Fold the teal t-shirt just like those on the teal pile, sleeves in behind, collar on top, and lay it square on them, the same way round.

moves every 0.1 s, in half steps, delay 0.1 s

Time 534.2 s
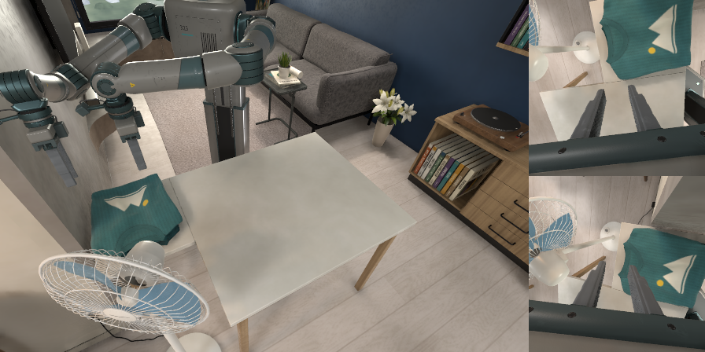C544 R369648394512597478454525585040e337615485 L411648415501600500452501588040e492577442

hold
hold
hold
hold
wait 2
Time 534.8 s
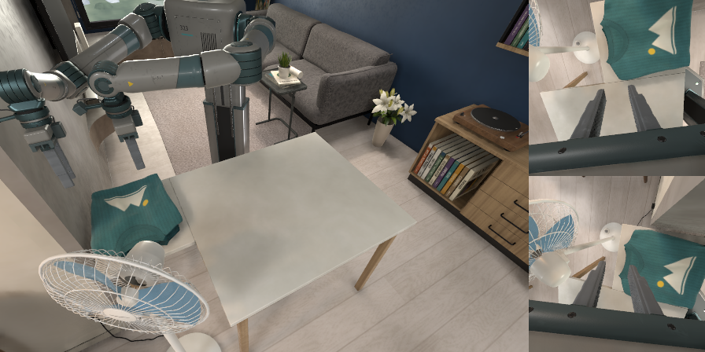C544 R369647392511597479453524585040e339613483 L411647414501600500452501588040e491577442

R505494502 L504496503
R507492501 L505496502
hold
L505496502
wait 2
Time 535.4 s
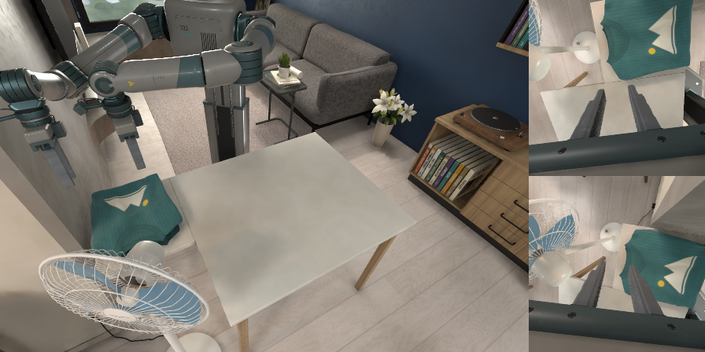C544 R369646392511597479454524585040e339612483 L411647414501600500452501588040e492577442

hold
hold
Re495482498
Re481464503
Re473450505
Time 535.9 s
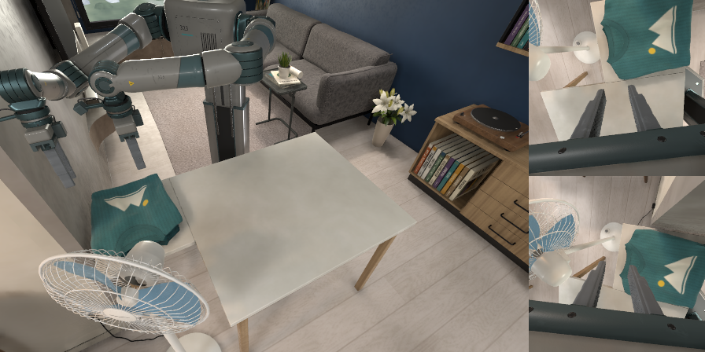C544 R370646392511597479453524585040e339612483 L411646414501600500452501588040e492577442

Re473444505
Re475436504
Re478434505
Re482436505
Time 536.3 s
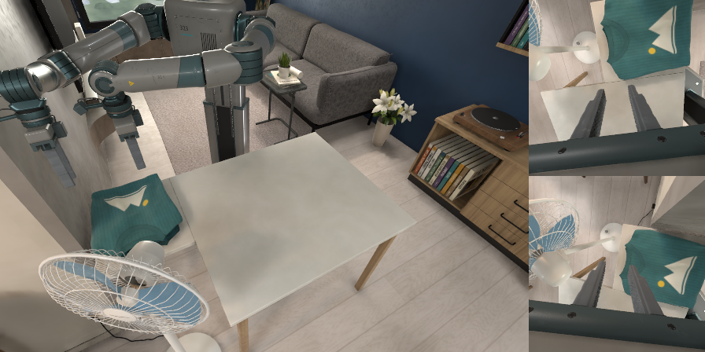C544 R370646392511597479453524585040e334604484 L411646414501600500452501588040e492577442

Re489440501
Re492438502
Re496436502 Le494502501
Re499434503
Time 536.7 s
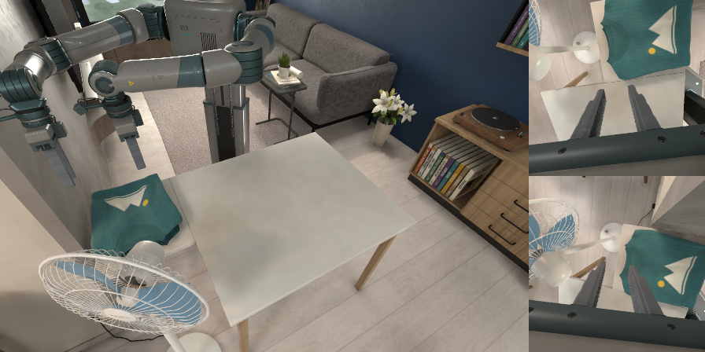C544 R370646392511597479453524585040e330593485 L411646414501600500452501588040e492577442

Re504434500
Re510438497
Re513440498
Re517438498
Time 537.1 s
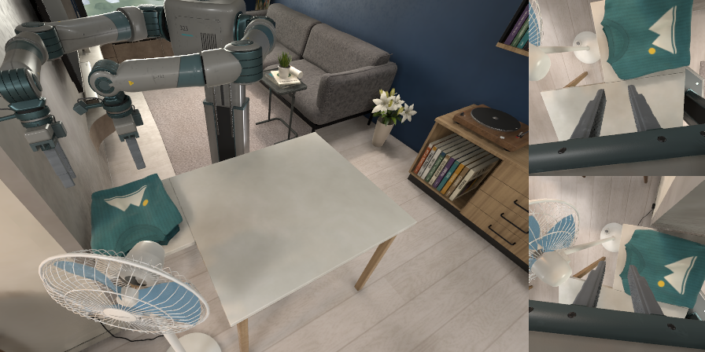C544 R369646392511597479453524585040e329582486 L411646414501600500452501588040e492576442

Re521442496
Re525440496
Re529444494
Re532448493
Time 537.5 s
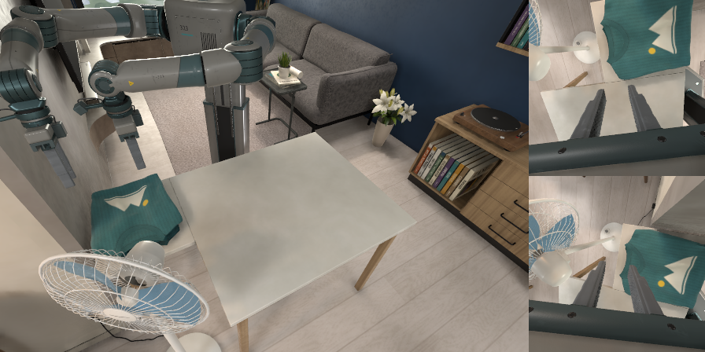C544 R370646392511597479453524585040e331572486 L411646414501600500452501588040e492576442

Re535450493
R499496503
Re521480494
hold
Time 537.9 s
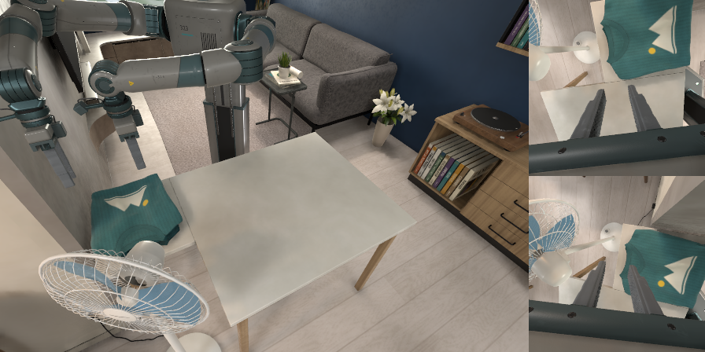C544 R370646392511597479453524585040e335562486 L411646414501600500452501588040e492576442

hold
hold
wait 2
R502502504 L502502504
R502508504e508520494 L502508504e494514501
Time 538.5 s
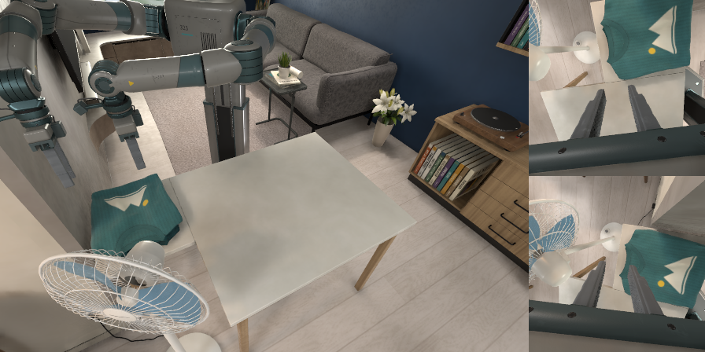C544 R369646392511597479453524585040e336561486 L411646414501600500452501588040e492576442

R502518504e508530494 L501518502e494524501
R501528502e508542494 L501528502e494534501
R501538502e505552493 L501538502e494544501
R501548502e505560493 L501550502e496554500
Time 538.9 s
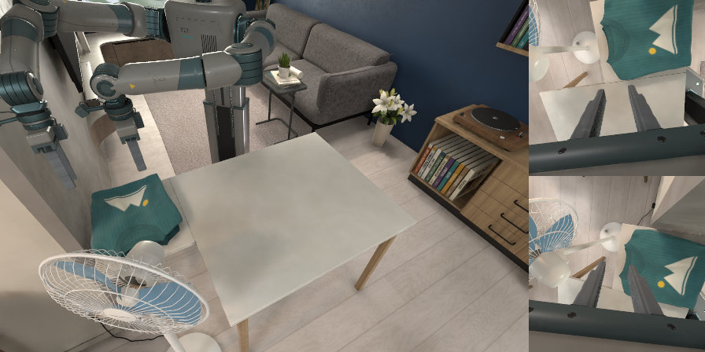C544 R369649392511597479453524585040e336563486 L411649414501600500452501588040e492579442

R502560504e505568493 L502560504e496564500
R502566504e505572493 L504566503e496568500
R502566504e505574493 L504564503e496570500
R503562501e505572493 L503562501e496568500
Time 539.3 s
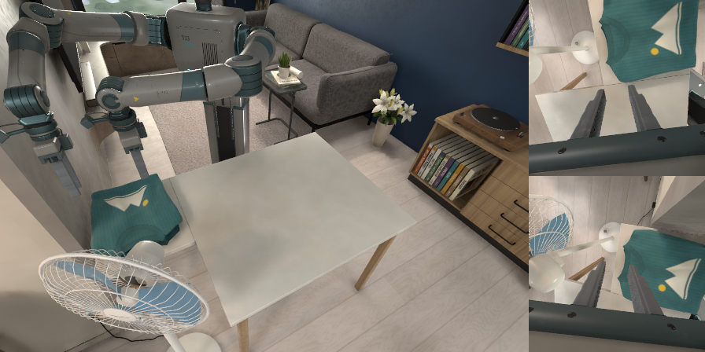C544 R369658392511597479453524585040e336572486 L411658414501600500452501588040e492587442

R503554501e505566493 L501556502e496562500
R501546502e506558495 L501548502e494554501
R502548504e506558495 L501548502e494554501
R502548504e506560495 L502546504e494554501
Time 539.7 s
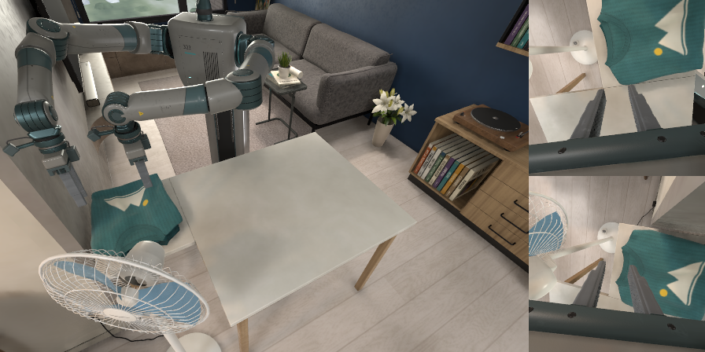C544 R369667392511597479453524585040e336581486 L411668414501600500452501588040e492597442

R502550504e506562495 L502548504e496556500
R501550502e506562495 L501548502e496556500
R501550502e506560495 L501550502e496556500
R502546504e506558495 L501548502e496554500
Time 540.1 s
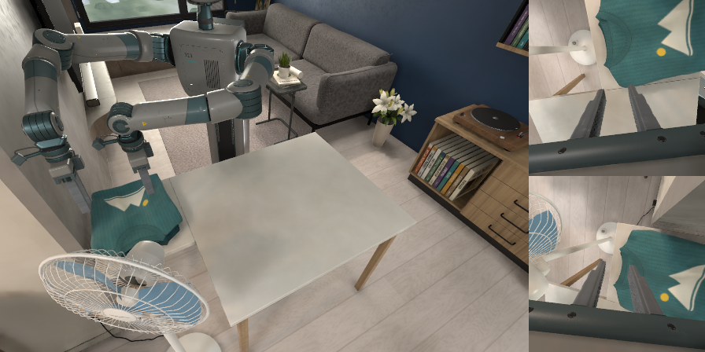C544 R369676392511597479453524585040e336589486 L411676414501600500452501588040e492605442

R502546504e506558495 L502548504e496554500
R502546504e506560495 L502548504e496556500
R501552502e506564495 L502552504e496558500
R501554502e506564495 L503554501e496560500
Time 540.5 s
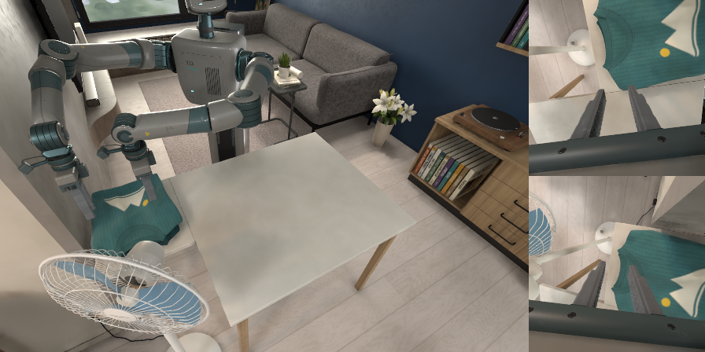C544 R369683392511597479453524585040e336597486 L411684414501600500452501588040e492613442

R501554502e506564495 L503552501e496560500
R502554504e506564495 L501554502e496560500
R502554504e506566495 L501554502e496562500
R502556504e506568495 L501556502e496564500
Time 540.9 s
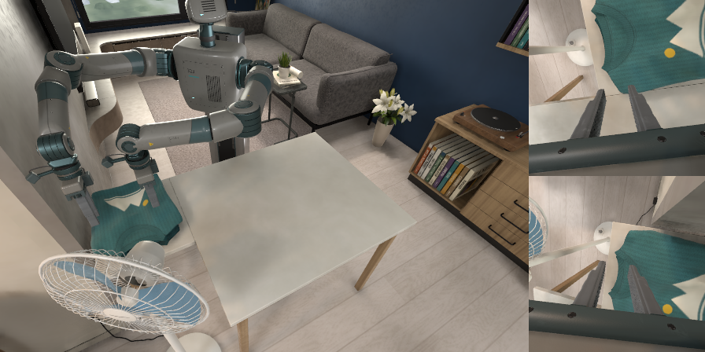C544 R369692392511597479453524585040e336606486 L411692414501600500452501588040e492621442

R501556502e506568495 L501556502e496564500
R501554502e506568495 L501554502e496562500
R501556502e505570493 L501558502e496564500
R502554504e504568495 L502556504e496562500
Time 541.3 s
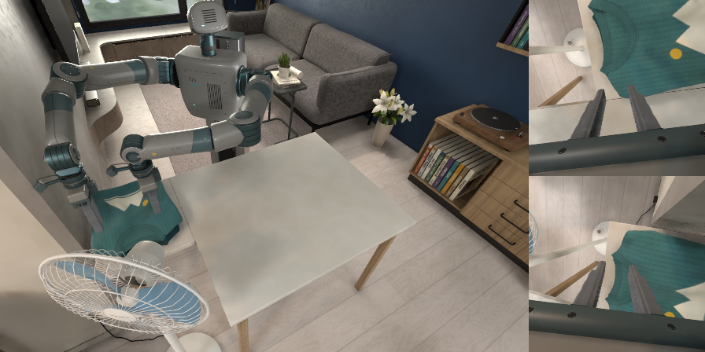C544 R369702392511597479453524585040e336615486 L411702414501600500452501588040e492631442

R501558502e504568495 L502560504e496564500
R501554502e506566495 L501554502e496562500
R501556502e506566495 L501554502e496562500
R502552504e506564495 L501552502e496560500
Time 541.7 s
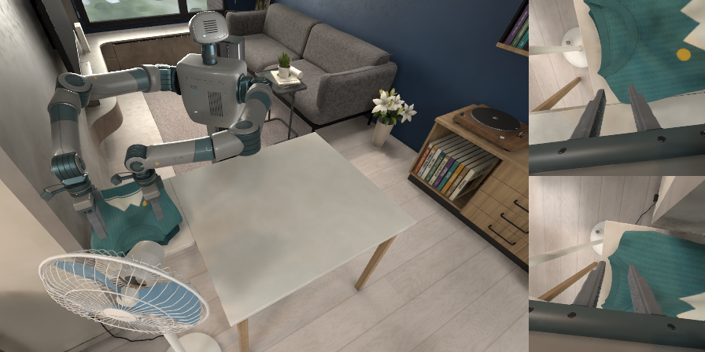C544 R369711392511597479453524585040e336625486 L411711414501600500452501588040e492640442

R502546504e504562495 L501548502e496556500
R502538504e505554497 L501538502e496550500
R501528502e505542497 L501528502
Re506530495 L501516502
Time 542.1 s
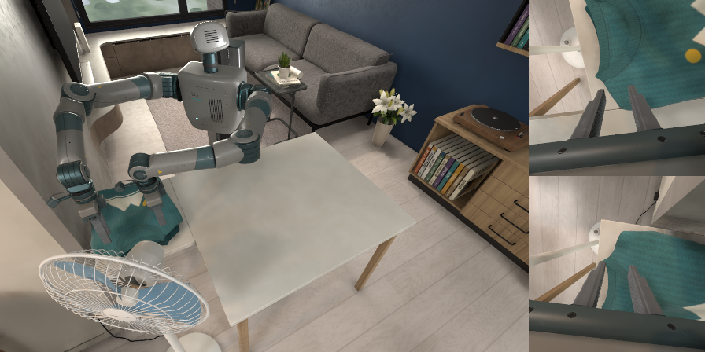C544 R369719392511597479453524585040e336633486 L411719414501600500452501588040e492648442

hold
hold
hold
R501502502503500501500 L501502502
R501512502512502505500 L496512500
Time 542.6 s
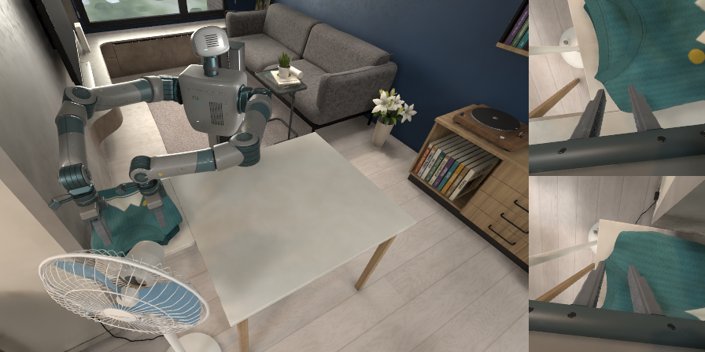C544 R369721392511597479453524585040e336636486 L411721414501600500452501588040e492651442

R502524504522502511500 L487522497501500502500
R504534503529500517500 L483532497
R505536504529500517500 L482536496
R505534504525500514500 L486534498
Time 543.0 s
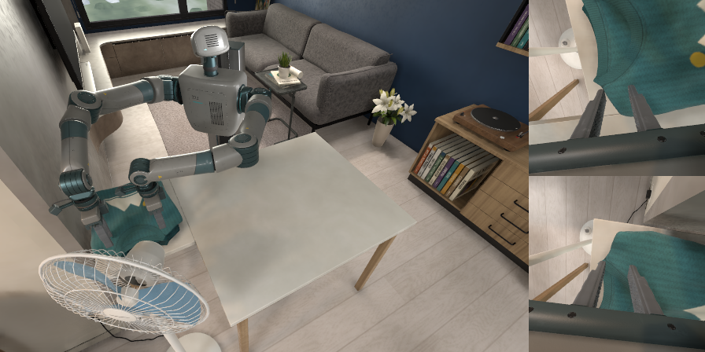C544 R369724392507599488453514587040e343639482 L410724414500600500452500588040e490653442

R503532505518500509500 L490534498
R503532505510500506500 L496532500
R500532504 L498532501
R500530504 L499530503
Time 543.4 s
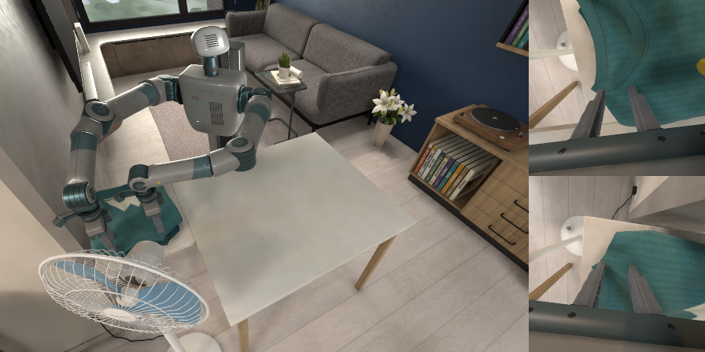C544 R370730392501600500453501588040e354647476 L408730413500600500452500588040e488657442

R499528503 L501528502
R501524502 L501524502
R501522502 L501520502
R501524502 L501520502
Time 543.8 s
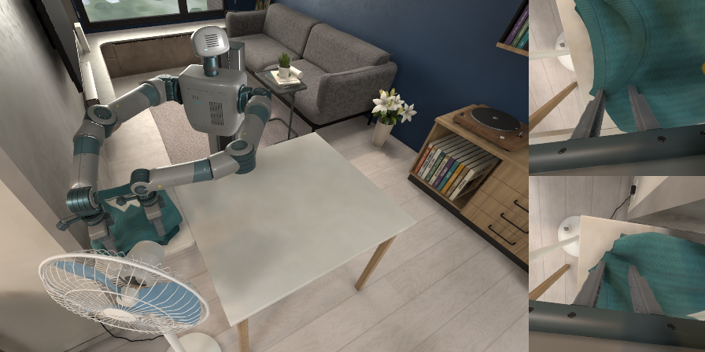C544 R370733392500600500453500588040e354649475 L407734413500600500452500588040e488660442

R501526502 L500522500e494512501
R501528502 L500524500e496506502
Le494508501
hold
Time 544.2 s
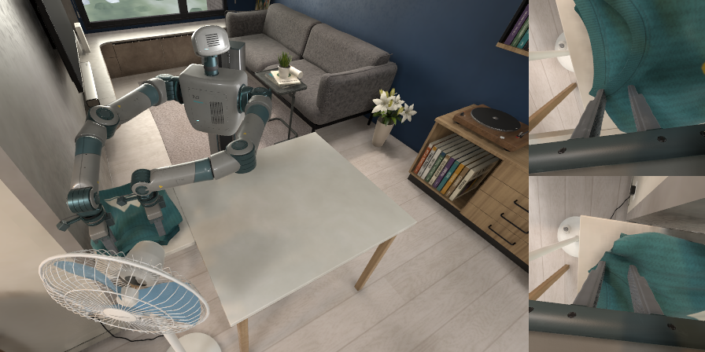C544 R370734393500600500453500588040e355650475 L407734413499600500452499588039e487660442

R501526502
hold
hold
R501518502502500499500 L501516502502500499500
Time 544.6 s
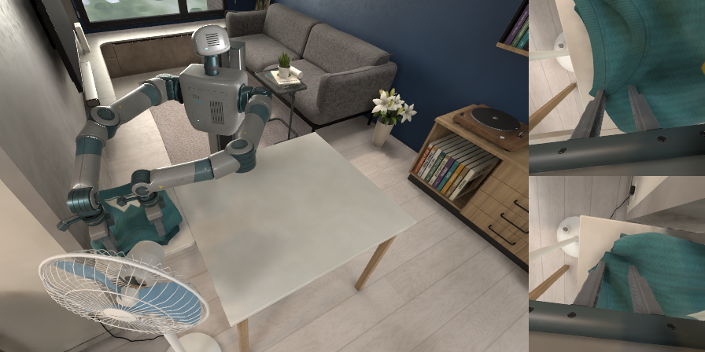C544 R370734392499600500453499588040e356651474 L407734413499600501452499588040e487660442

R501512502503500501493 L501510502504500503493
R501510502503500501500
hold
L504508498
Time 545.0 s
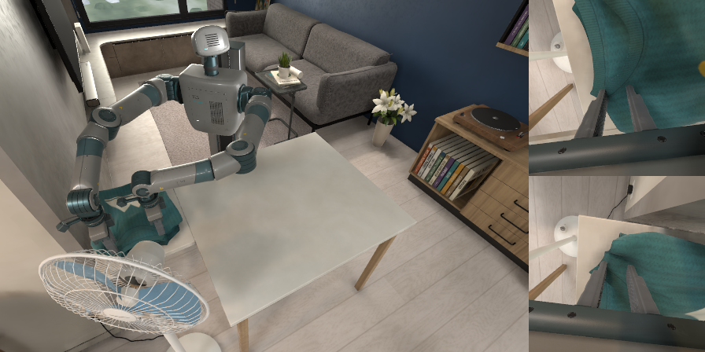C544 R369734393499600503453497588034e358651474 L407734414498600504452496588033e488660442

R503510501500500500493 L504508498499500498493
hold
R503510501500500500492 L504510498499500498493
hold
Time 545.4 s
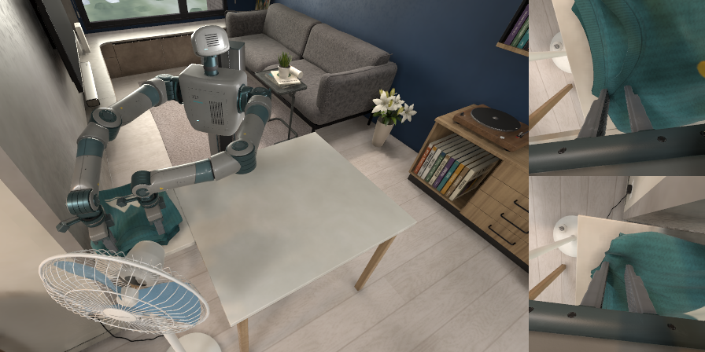C544 R369734393499600503453496588022e358652474 L407734414498600504452495588022e488660442

R502510499497500499493 L504510498497500499492
hold
R502510499497500499491 L505510497499500498493
hold
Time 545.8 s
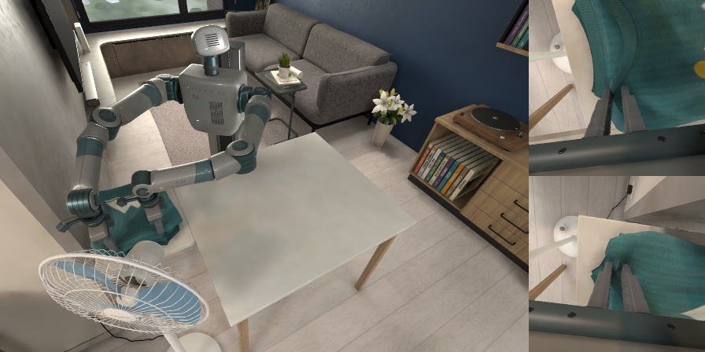C544 R369734393499600503453497588010e358651474 L407734414497600503452496588013e488660442

R503510501500498500495 L504510498499500498494
R501510502500498500495 L504510498499500498494
hold
hold
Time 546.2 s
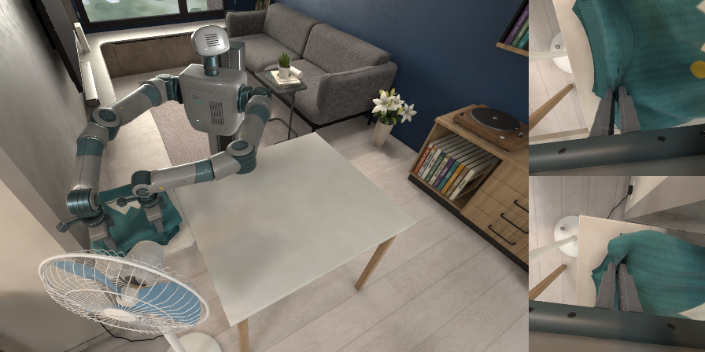C544 R369734393499600502452497588006e358651474 L407734414498600504453496588009e488660442

hold
R503510501500500500490
hold
hold
hold
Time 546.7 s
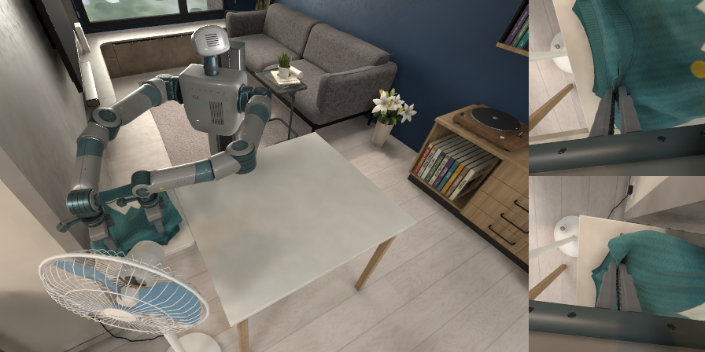C544 R369734392498600503452497588004e358651474 L407734414498600504453496588009e488660442

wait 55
R498498510499500498500 L499496507
R493484517 L496482513497498499500
R489470526 L491468522
R483458533 L486458530
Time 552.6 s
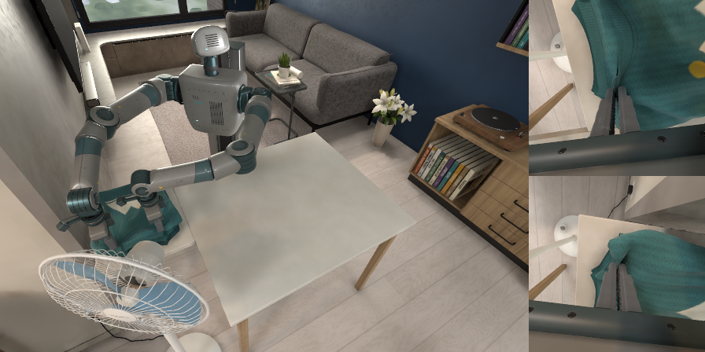C544 R369733393499600502452497588003e356650475 L407733414498600503452496588007e488660442

R483448538497500499500 L483450538497500499500
R481446539 L481446539
R481446541e459452530 L481444539
R481448539499500498500e465454529 L481444537499500498500e479464508
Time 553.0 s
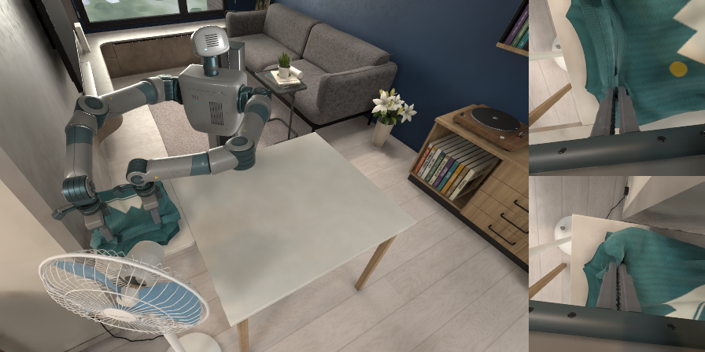C544 R366725399499600501452499588003e348641479 L404726419499600502452498588006e487655442

R481448539 L481448539
R482450536 L483450538499500498500
R486456534 L485456532499500498500
R488464529 L489464526
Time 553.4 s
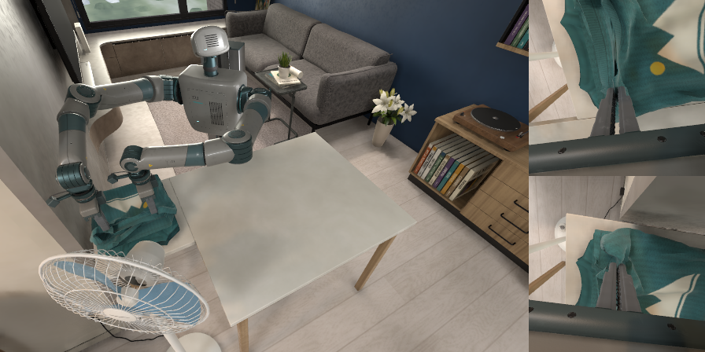C544 R363717404500600500452500588003e341633484 L401717425499600501452499588006e485649443

R494476519500500500500 L493476517
hold
L501494506
hold
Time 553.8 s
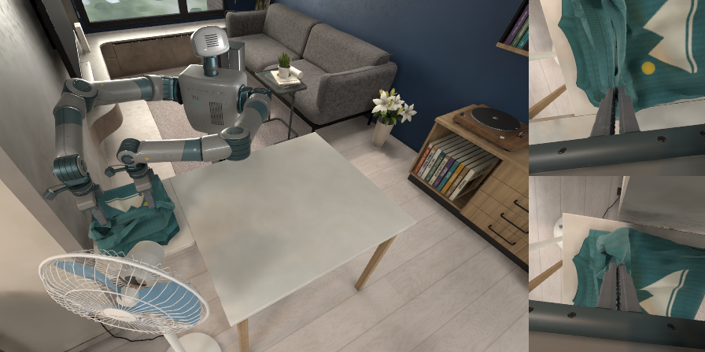C544 R362714407500600500452500588003e338629487 L399714428500600501452499588006e483647444

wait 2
L501498502498500501500
hold
R504506498 L504506495
R508520489 L510520488
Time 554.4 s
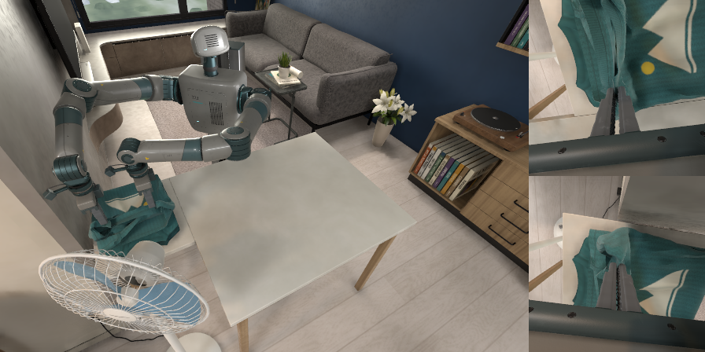C544 R362714407500600501452500588003e338629487 L399714428500600500452500588006e484647444

R514536479 L516538478
R519552468 L520552469
R521562462 L524562463
R523566461 L523566461
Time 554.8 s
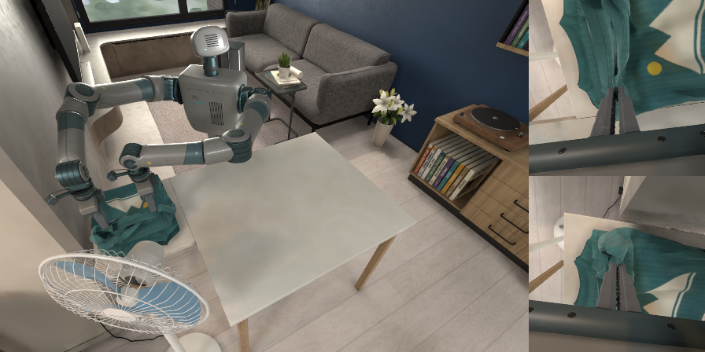C544 R363718404500600501452499588003e341633485 L401719425500600500452500588006e485650443

R522562464 L522564464e506540495
R519554470 L519556470e503530496
R513544478 L515542477e501526497
R509530487 L511530486e499522498
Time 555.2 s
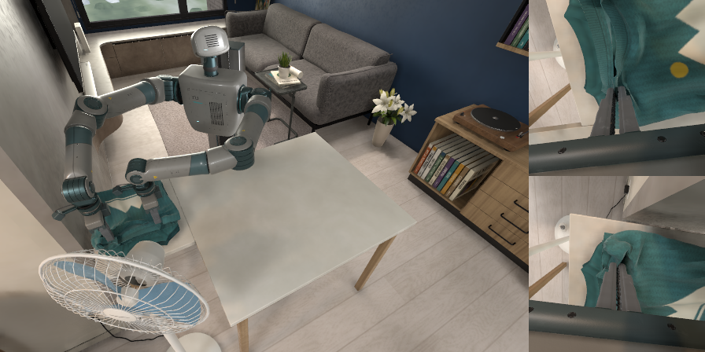C544 R367729398500600501452499588003e347643479 L404729419500600500452499588006e487656442

R505518493497500499519 L507516492500500500515
hold
hold
R501500502
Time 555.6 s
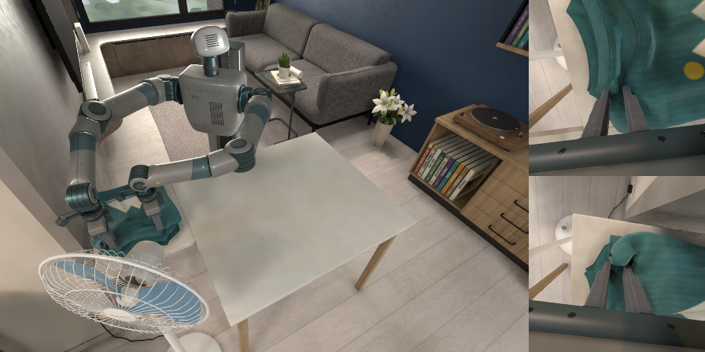C544 R368733396500600500452500588022e349646477 L406733417500600500452499588021e487658442

R503498501500500500518 L501496502500500500518
R504494498 L502494499
R504482498500500500510 L503482496500500500510
R502464499 L504464498
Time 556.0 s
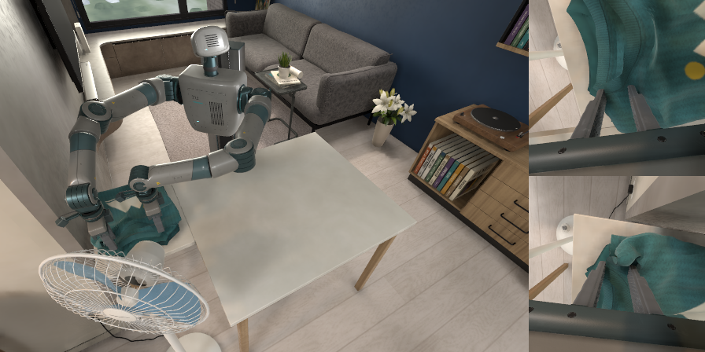C544 R368733395501600500452500588040e350646477 L406733416500600501452499588039e487658442

R500448509498500501500 L505450502
R497440521495500498500 L513446509
R497436538492500497500e453438535 L522446513
R497428551490500494500 L530444519
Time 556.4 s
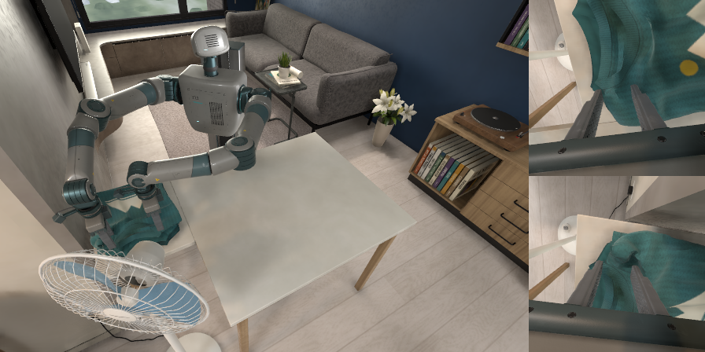C544 R368727396500600499452501588050e349642479 L406727416500600501452499588050e488655442

R495422561487500493500 L536440522
R494416564487500493500 L537436524
R493420562489500492500 L537438524e535464502
R497428555490500494500 L533444521
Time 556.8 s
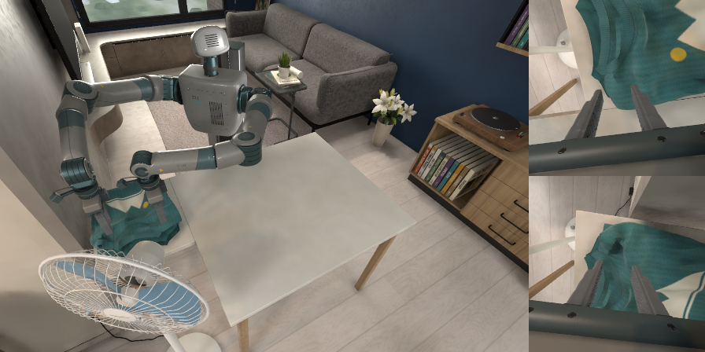C544 R367715404503600493452508588050e337629488 L411718419500600500452500588050e494650442

R498446544493500495500 L526456516
R500466527 L514474511500500500500
L507488505
hold
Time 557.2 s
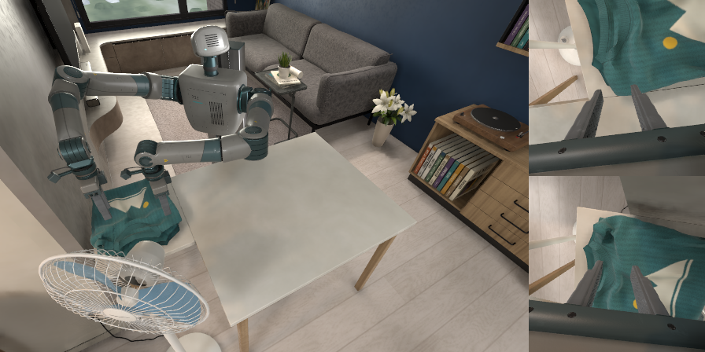C544 R366706411506599487453514587050e329622497 L416710422500600500452500588050e499645443

hold
hold
hold
hold
L503500496500514500500
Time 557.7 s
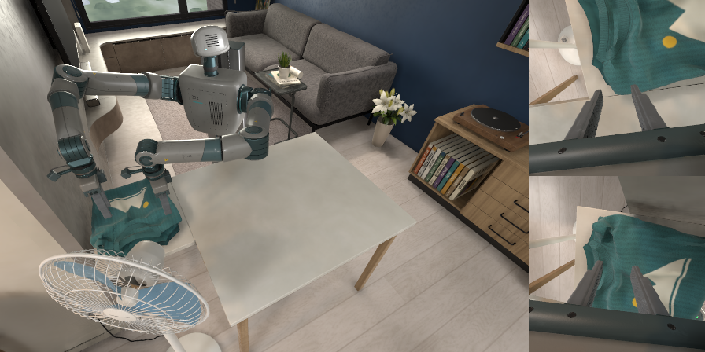C544 R366705412507599488453514587050e328621497 L416710422500600500452500588050e499644443

L504502494500530500497
L504506489500540500500
L505508488500544500500
L505508488497546499500
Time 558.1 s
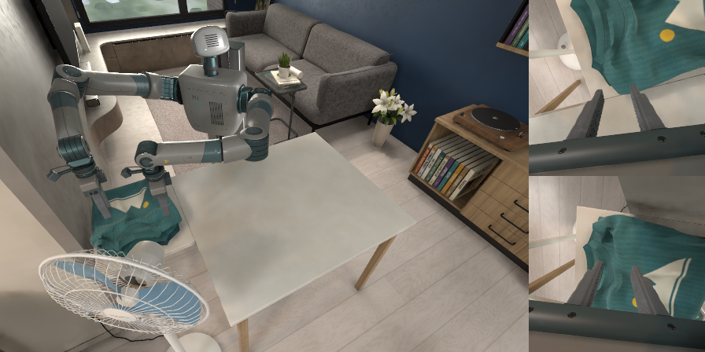C544 R366705412507599488453514587050e328621497 L416711421500600501466499594047e499646443

L504510489497546499497
L501510488498544501500
L501512488500542500500e493512499
L501514488500542500500e493510499
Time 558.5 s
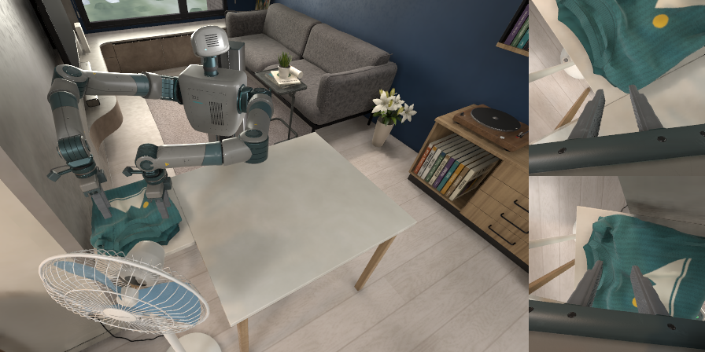C544 R366705412507599488453514587050e328621497 L416713419500600500490500599044e499648442

L500514491500542500497
L500516491500540500500
L500516491500540500500
L497516490498538501500
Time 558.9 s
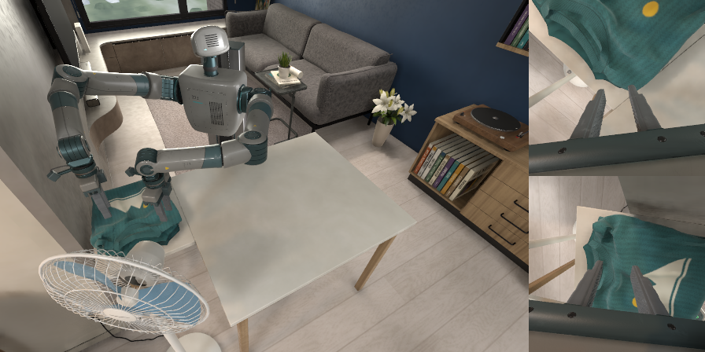C544 R366705412507599488453514587050e328621497 L416715417500600501513499599041e498649442

L497516490498538501497
L496518493498538501500
L496518493500536500500
L496520493500536500500
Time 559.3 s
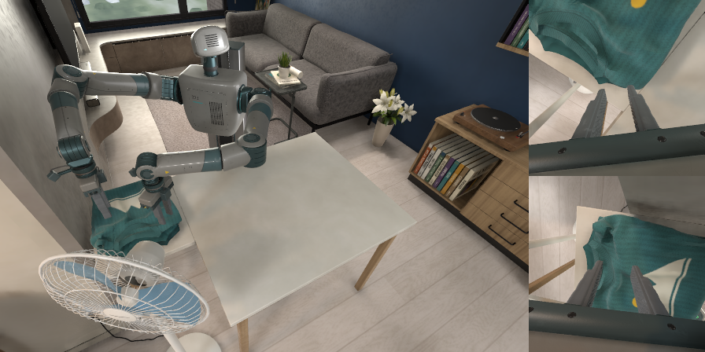C544 R366705412507599488453514587050e328621497 L416718415500600500533500594038e497652442

L496518493500534500496
L495520494498534501500
L495520496498534501500
L495522494498536501500
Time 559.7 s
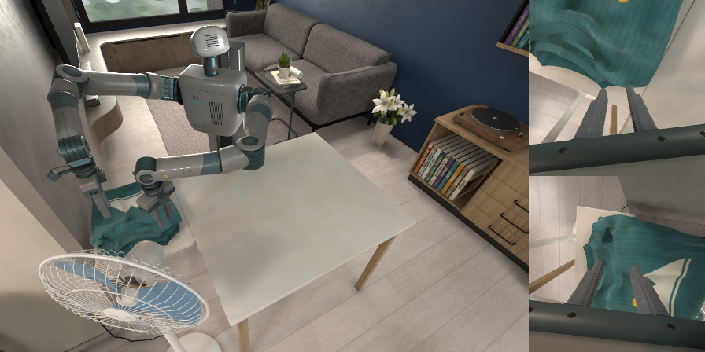C544 R366705412507599488453514587050e328621497 L415722414500600500551500586034e496654442

L492522493500536500500e485514501
L489524492500536500500
L490528494500534500500
L491530496500530500500
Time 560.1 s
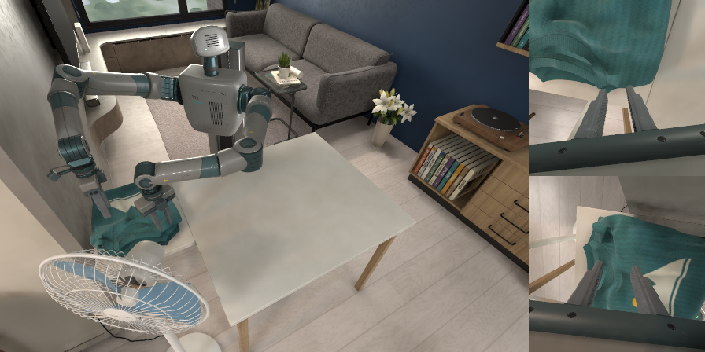C544 R366705412507599488453514587050e328621497 L413725412500600501567500574034e494656441

L492528497498522501500
L495526498498514501500
L498524501
L501524502
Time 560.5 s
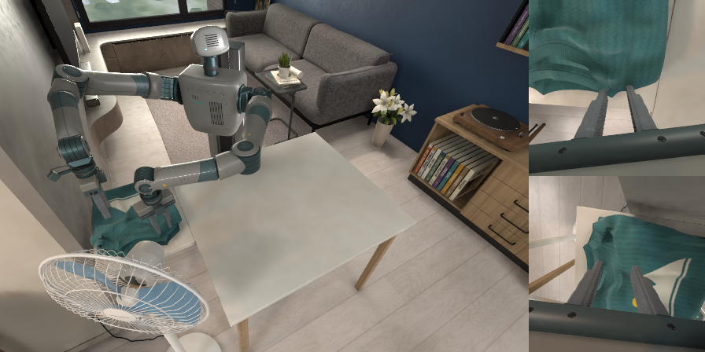C544 R366705412507599488453514587050e328621497 L412730411500600500575500566034e492659441

L501524502
L503522501
L501520502
L501514502
